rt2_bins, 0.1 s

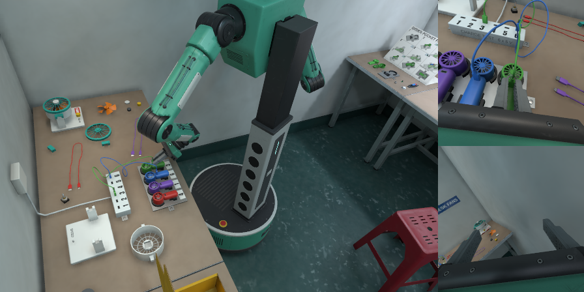R 351 -347 346, 83 55 -7, 51 -80 -30, 110. L 180 470 57, 30 78 -55, 93 -37 0, 11. Base. Camera -607 1101 1126, 42 -59 -69, -76 -64 9

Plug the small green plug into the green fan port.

0 128 128 128 128 128 128 0 128 127 126 128 128 128 255 128 128 128
